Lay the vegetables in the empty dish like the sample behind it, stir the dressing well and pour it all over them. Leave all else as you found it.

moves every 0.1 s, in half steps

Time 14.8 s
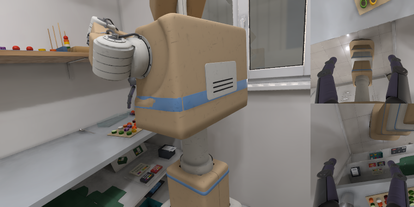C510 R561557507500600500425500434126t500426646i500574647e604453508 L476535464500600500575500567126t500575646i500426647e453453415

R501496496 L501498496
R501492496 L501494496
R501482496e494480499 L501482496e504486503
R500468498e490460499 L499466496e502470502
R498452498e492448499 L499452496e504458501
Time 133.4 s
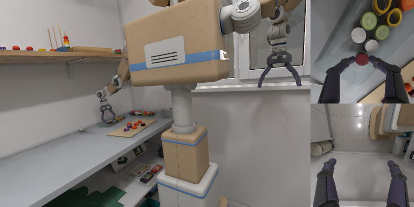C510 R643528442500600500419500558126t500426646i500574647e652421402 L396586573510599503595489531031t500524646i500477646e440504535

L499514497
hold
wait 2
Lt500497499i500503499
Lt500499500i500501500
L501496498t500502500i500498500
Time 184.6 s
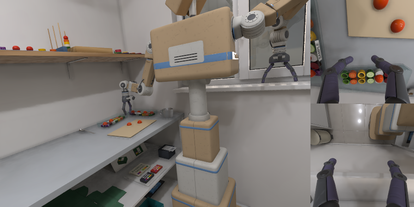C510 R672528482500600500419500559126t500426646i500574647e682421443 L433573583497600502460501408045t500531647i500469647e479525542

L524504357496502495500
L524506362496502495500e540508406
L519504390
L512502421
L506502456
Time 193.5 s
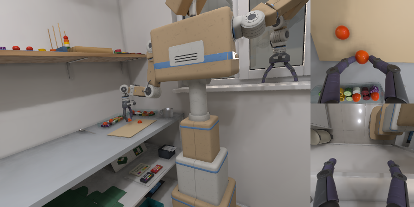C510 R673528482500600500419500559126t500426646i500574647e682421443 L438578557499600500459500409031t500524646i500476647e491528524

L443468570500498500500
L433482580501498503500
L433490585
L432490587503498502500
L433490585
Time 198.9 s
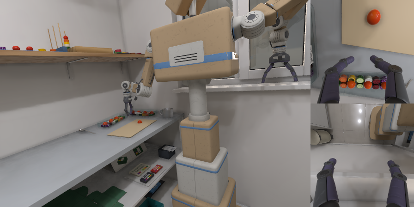C510 R672528482500600500419500559126t500426646i500574647e682421443 L440574575497600501473501404039t500528646i500472647e478525531

L603504420497490493500e531496390
L589502430499492494500
L569502445498494496500
L540502466498496496500
L516502484
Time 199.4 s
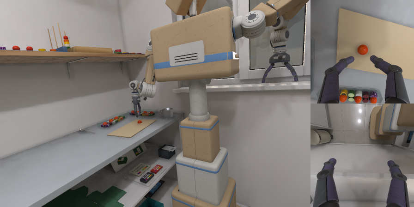C510 R673528482500600500419500559126t500426646i500574647e682421443 L458574562500600500478500402039t500528646i500472647e485523510

L503500495
hold
hold
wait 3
L497500501
hold
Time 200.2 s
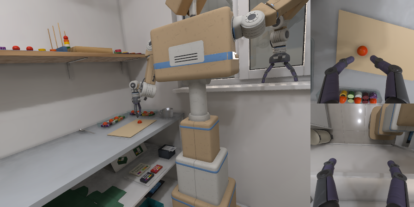C510 R673528482500600500419500559126t500426646i500574647e682421443 L458575562500600500478500402039t500528646i500472647e486523509

hold
hold
L497510501t500503500i500497500
L497524501
L496542499500498500500e547520527
L498554499e562522537
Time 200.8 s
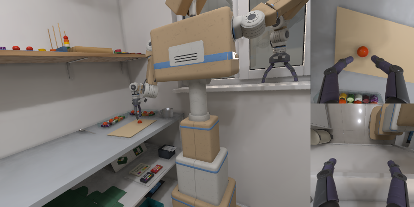C510 R673528482500600500419500559126t500426646i500574647e682421443 L458580562500600500479500402044t500531646i500470647e490526513

L500548500
L498536499
L497518498
hold
hold
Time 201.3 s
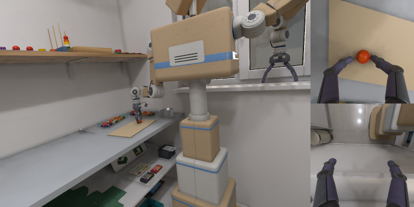C510 R673528482500600500419500559126t500426646i500574647e682421443 L458587562500600500479500402045t500531646i500469647e499528519

Lt500501500
Lt500495500i500505500
hold
Lt500495500
Lt500495500i500505500
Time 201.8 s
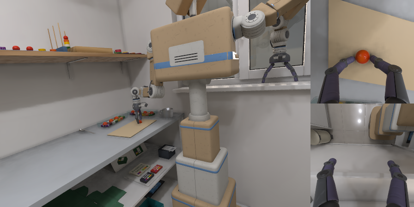C510 R673528482500600500419500559126t500426646i500574647e682421443 L458587562500600500479500402037t500527646i500473646e499528519

Lt500495500i500505500
Lt500495500i500505500
Lt500497499i500503499
L500502500t500496498i500505498
Lt500495498i500507498
L498500499i500506499
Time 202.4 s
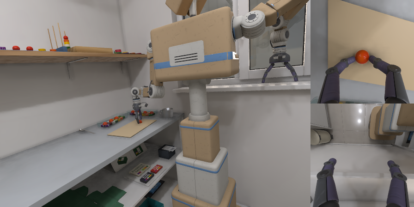C510 R673528482500600500419500559126t500426646i500574647e682421443 L458587562500600500479500402032t500524646i500476646e499528519

L498496499
L498490499
L498482499
L497464501
L492450504500498500500
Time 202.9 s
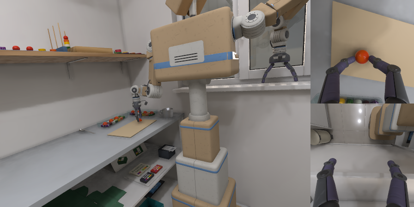C510 R673528482500600500419500559126t500426646i500574647e682421443 L458582562500600500479500402031t500524646i500475646e495527516

L475446526502488501500
L454452553503478499500
L438468574504468501500
L428484584504464501500
L426492588504462501500
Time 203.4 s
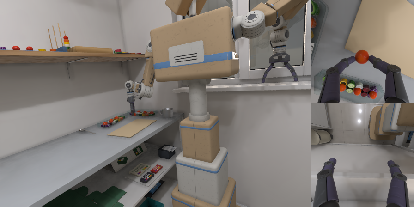C510 R673528482500600500419500559126t500426646i500574647e682421443 L444574579499600502503502400031t500523646i500476646e480525526

L427492586506462502500
L426490585505462503500
L424490586505460503500
L424490586505460503500
L424492586507462504500e486438631
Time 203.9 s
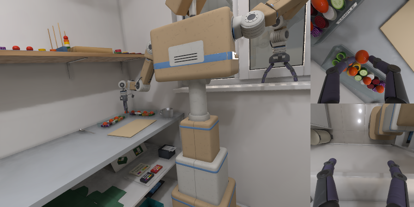C510 R672528483500600500419500559126t500426646i500574647e682421443 L425572602497600505538506408031t500523646i500476646e474519557

L427492583507462504500
L429490580506464502500
L443490566505470503500
L459492550505478503500
L478496526503488502500
